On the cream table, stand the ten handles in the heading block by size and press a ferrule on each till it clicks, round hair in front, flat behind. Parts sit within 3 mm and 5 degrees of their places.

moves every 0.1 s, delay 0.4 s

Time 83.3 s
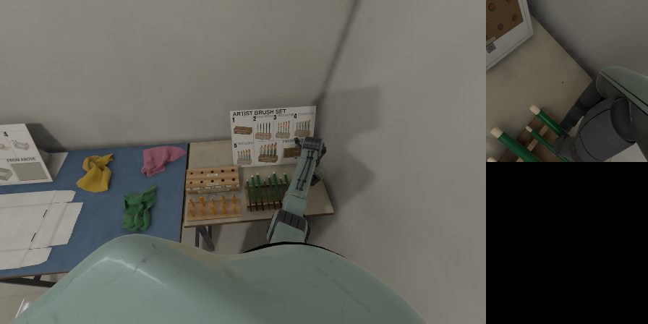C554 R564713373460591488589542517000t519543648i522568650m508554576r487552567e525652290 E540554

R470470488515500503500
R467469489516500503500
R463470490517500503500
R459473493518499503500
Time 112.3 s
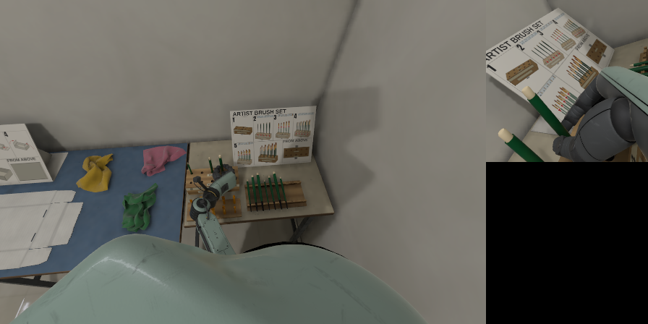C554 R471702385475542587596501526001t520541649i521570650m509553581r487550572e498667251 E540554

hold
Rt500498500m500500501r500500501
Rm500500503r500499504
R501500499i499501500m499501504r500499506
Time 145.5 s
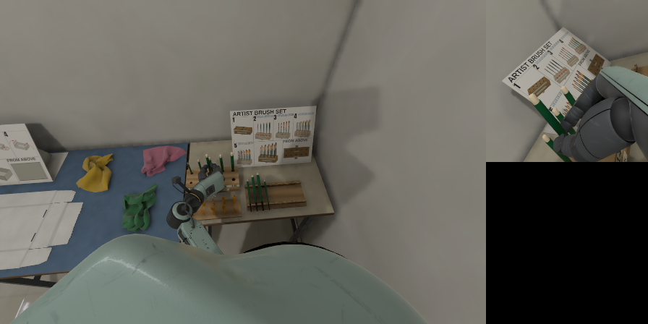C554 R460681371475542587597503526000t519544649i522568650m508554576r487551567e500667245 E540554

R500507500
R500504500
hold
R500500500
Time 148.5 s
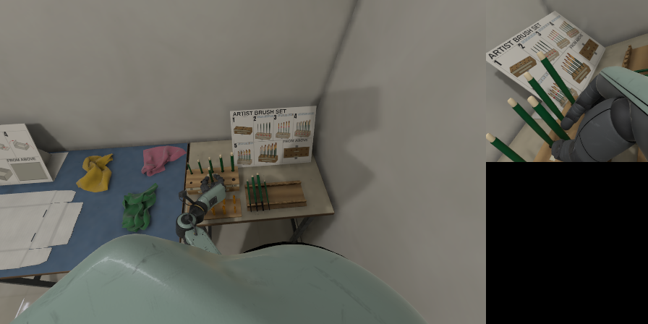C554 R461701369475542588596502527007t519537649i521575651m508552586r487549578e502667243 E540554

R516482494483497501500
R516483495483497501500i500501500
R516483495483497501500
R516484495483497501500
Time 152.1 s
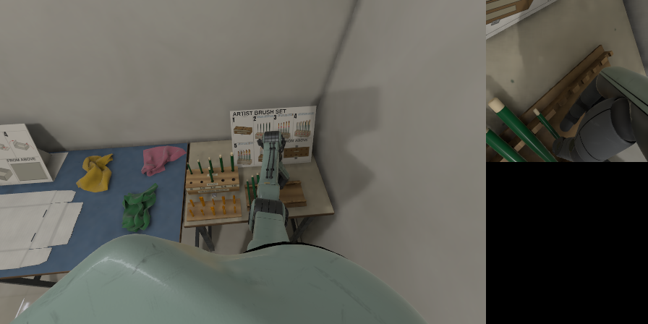C554 R526720367458578453585551508003t519540649i521572650m508553590r487549580e513646303 E540554

Rt500503500i500500501
R500501500t500506500i500496501
Rt500506500i500495500
Rt500501500i501493500
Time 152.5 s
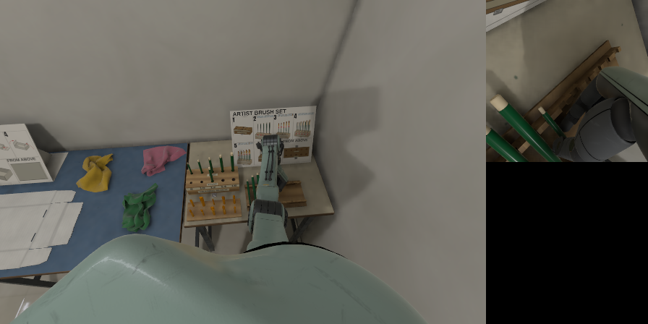C554 R525723367458578454585551508003t519541649i521572650m508553590r487549580e512646303 E540554

Rt500504498i500496499
Rt501508497i501494497m500499498r500500499
Rt501513496i501492496m500499496r500500496
hold
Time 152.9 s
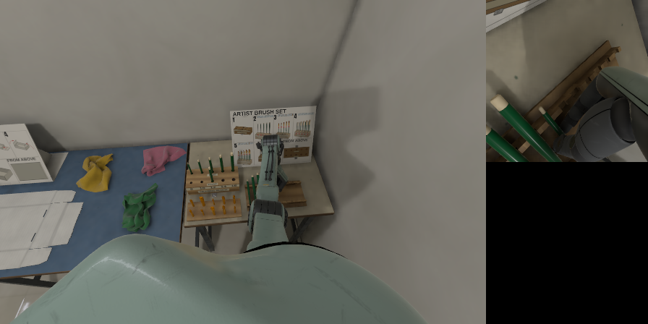C554 R525723367458578454586551508000t519543650i522568651m508553590r487549580e513646303 E540554

Rm500500496r500500496
Rt501511497i501492497m500500496r500500497
Rm500500496r500500497
R501498500501500500500m500500496r500500497
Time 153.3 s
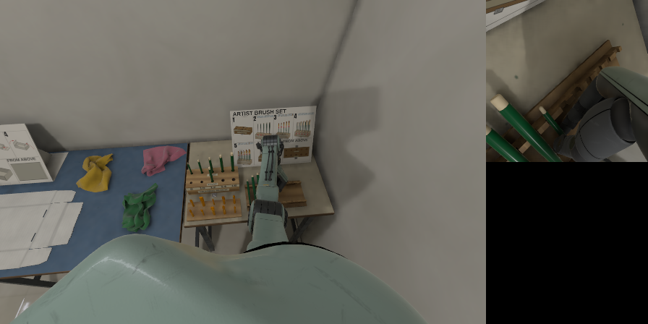C554 R525723367458578454585551508000t519544649i522565650m508552587r487549577e513646303 E540554

R501492500505500500500m500500496r500501497
R501484499509501501500
R498479497510501501500t501509497m500500497r500501497
R495477495511501501500
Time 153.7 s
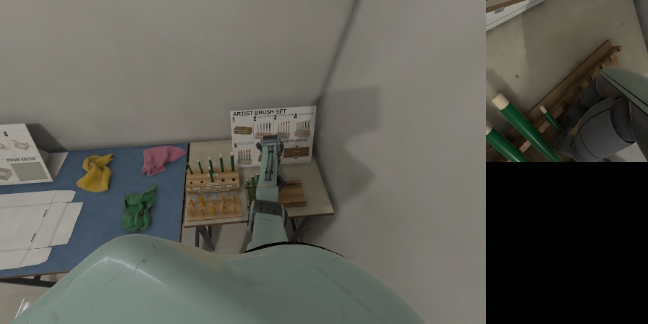C554 R525723366458578454585551508000t519544649i522566650m508552582r487549573e512647302 E540554

R492476494511501501500m500501498r500501498
R489473493512501501500
R485470491512500501500
R483469490513500501500
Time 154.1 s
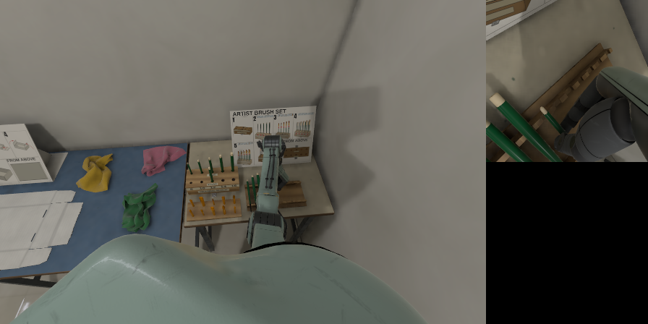C554 R524716366457583465585550514000t519546649i522566650m508552578r487550569e511654291 E540554

R481466489514501502500
R480463488514501502500
R479461487515501502500
R477460487517501502500
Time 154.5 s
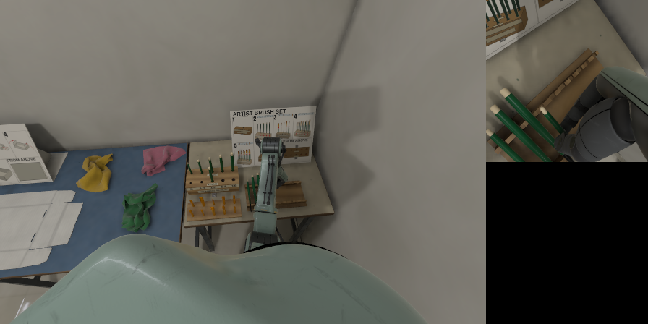C554 R519704364456588482585547523000t519545649i522566650m508553577r487551568e508660278 E540554

R475461488518501502500
R473464489517500502500
R469471492517500502500
R464479496518501502500
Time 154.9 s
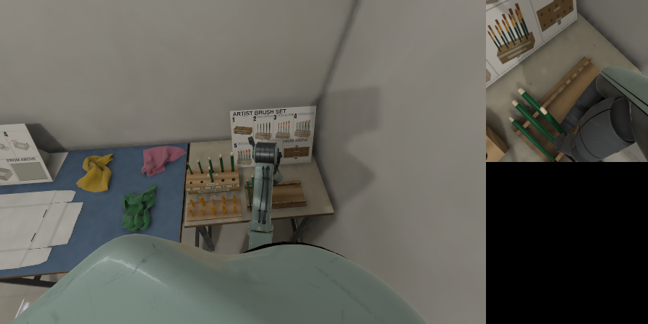C554 R510688359455589504585542532000t519545649i522566650m508553577r487551568e505665265 E540554

R458488500518501502500
R454496503517501502500
R451503506517501502500
R450509508517501502500
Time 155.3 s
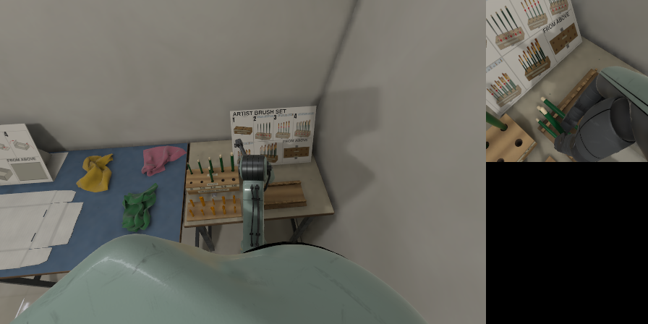C554 R498674356454584528585533541000t519545649i522566650m508553577r487551568e503667252 E540554

R449511509517500502500
R449511510516500502500
R450512509516501502500
R449512509516501502500
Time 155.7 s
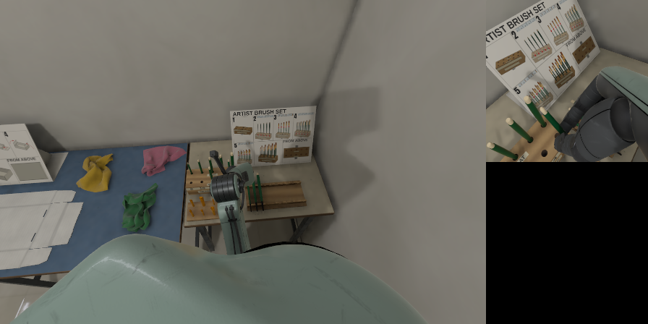C554 R478672359454574549586523546000t519545649i522566650m508553577r487551568e504667241 E540554

R450512509516500501500
R452511509515500501500
R462508507512499502500
R475505504508499501500
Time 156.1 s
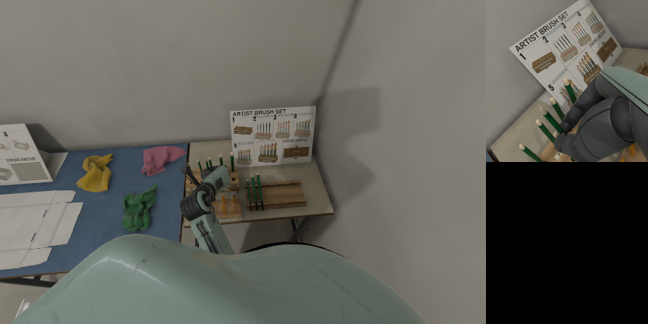C554 R456677364454559566586512549000t519545648i522566650m508553577r487551568e503667242 E540554

R489503501
R497501500t502506499i501493498m500501499r499501499
R500500500500500501500t502505499i501494498m500501500r500501500
Rt502504499i501495499m500500502r500500502
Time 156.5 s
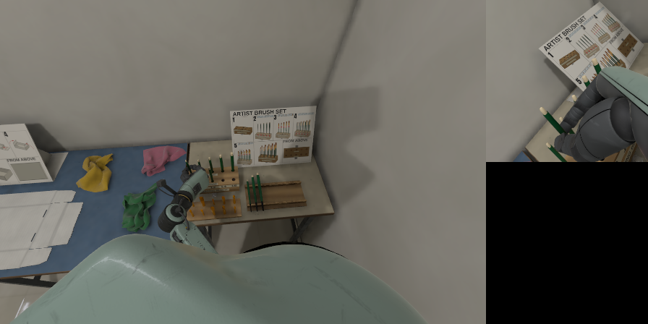C554 R438680368454544577586503550000t519545649i522566650m508553577r487551568e499667246 E540554

Rm500499504r500499503
Rr500498503
R500504500499500500500t501505499m500499503r500499503
R500509501498500501500
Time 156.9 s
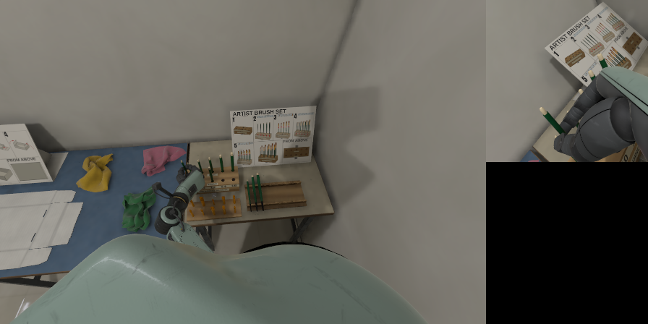C554 R436680368454542578586503550000t520545649i522566650m508554576r486552568e498667247 E540554

R500512501498500501500
R500511500
R499509500
R499507500
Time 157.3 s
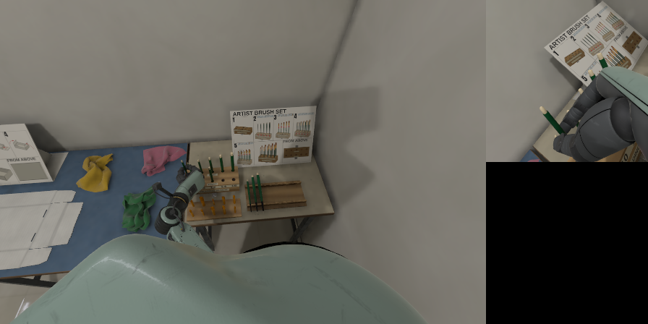C554 R436682368453543577586503550000t520544649i522566651m508553581r486550572e498667247 E540554

R500504500
hold
hold
hold
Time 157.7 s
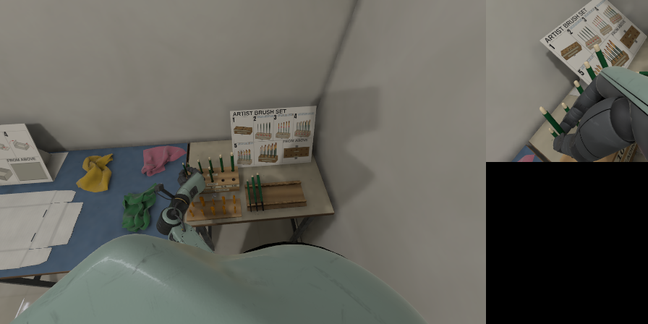C554 R435686369453544577586505550000t520544649i522566651m508552581r486550572e498667247 E540554

R500505500
R500512500
R500521500
R500527500
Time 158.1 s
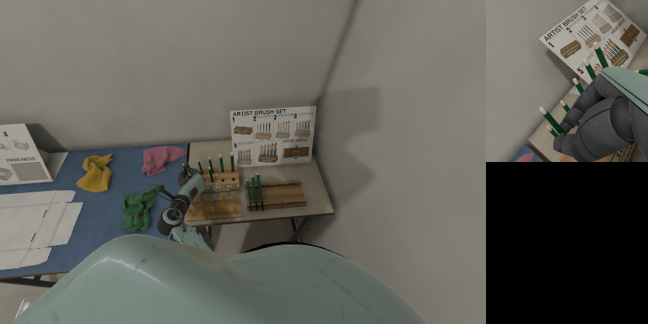C554 R435687369453544577586505550000t520544649i522566651m508552581r486550572e498667247 E540554

R500526499
R500520499
R500514500
R500509500499500500500t500504499i500497499
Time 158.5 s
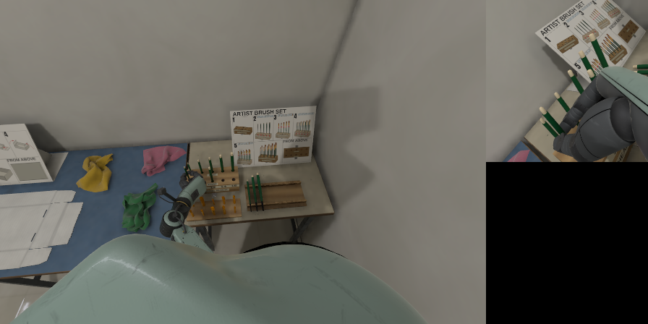C554 R435696369453544577586505550000t520544649i522566651m508552581r486550572e498667247 E540554

Rt500501500i500499500
Rt500499500i500501500
hold
Rt500499500i500501500
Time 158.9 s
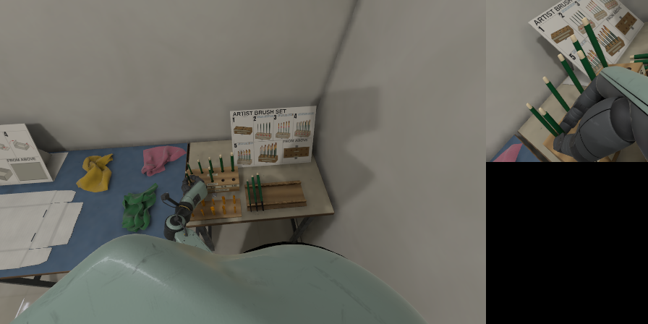C554 R435702369453544577586505550000t520544649i522567651m508552581r486550572e497667248 E540554

Rt501499500
Rt501497500i500503500
Rt500494499i499506499m500500502r500499502
Rm500499504r500499505
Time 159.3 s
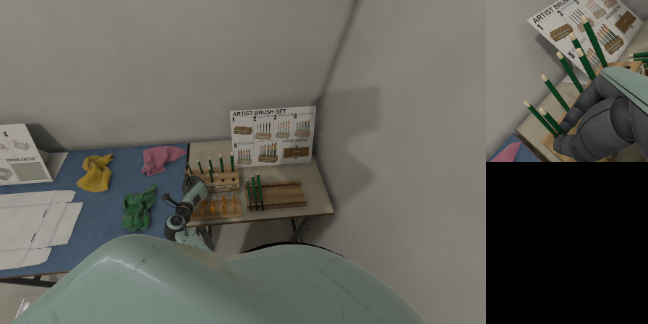C554 R435703368453544577586505550000t519543649i522568651m508553581r486550572e497667248 E540554

Rt499497500m500500506r500499505
R501500499m499500505r500499504
R504496494t500501500
R509491489m500500502r500500502
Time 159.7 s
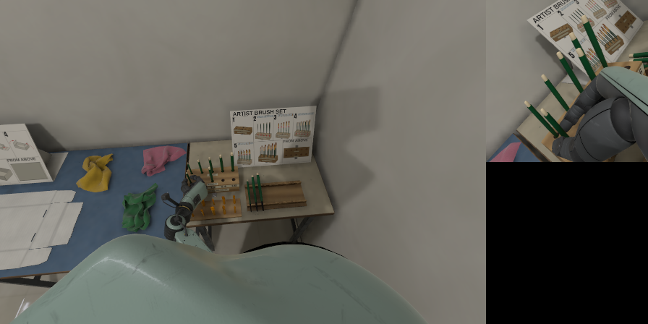C554 R435703368453544577586505550006t520538649i521573650m508552584r486549575e497667248 E540554

R519487485496500500500
R530485485490499500500
R536485489486499500500
R538488494484499499500
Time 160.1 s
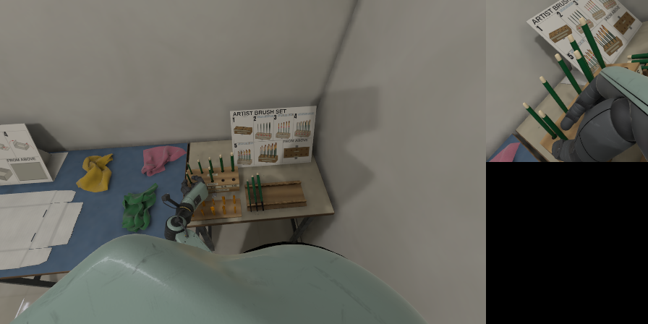C554 R437701366453544576586505550007t519538649i521575650m508552589r486548579e500667245 E540554

R538490497483499498500
R539490497482499498500
R539490497482499498500
R539490497482499499500
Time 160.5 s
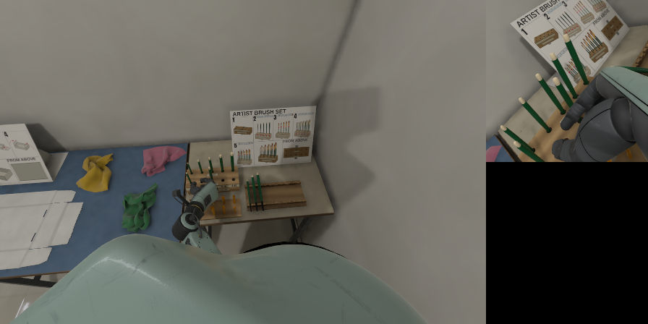C554 R452695361452558566586515549006t519538649i521575650m508552589r486549580e506667237 E540554

R539491497482499499500
R538492497482499498500
R537493499482499497500
R537496500481499498500
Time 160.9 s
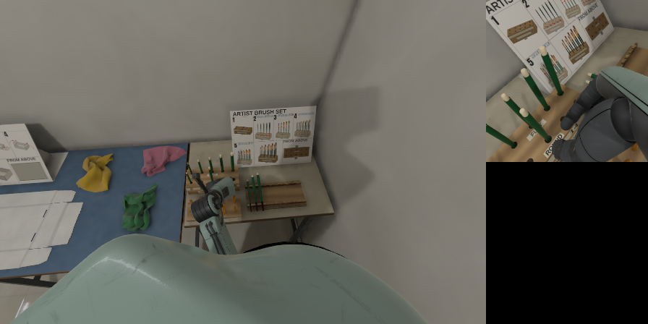C554 R469692358452574546585527546006t519538649i521575650m508552589r486549580e505667238 E540554

R536500502481499498500
R534505505482499498500
R532511508481499498500
R530516510481499497500
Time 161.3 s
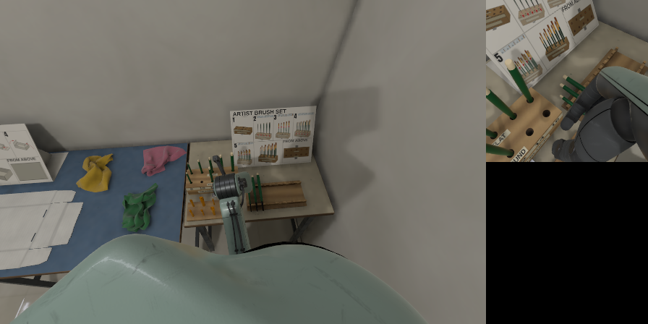C554 R486689356452585523584537539006t519538649i521575650m508552589r486549580e502667249 E540554

R528520513482499497500
R525524514483499498500
R522525514484499498500
R520525514485499498500
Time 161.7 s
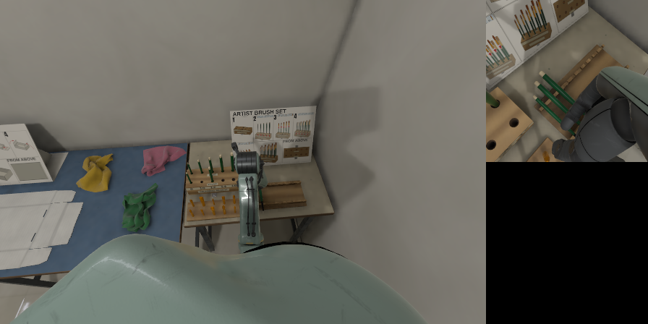C554 R500694357453588498584545530006t519538649i521575650m508552589r486549580e503664266 E540554

R518523514487499498500
R517521512488499498500
R515520511489499498500
R514519510490500499500
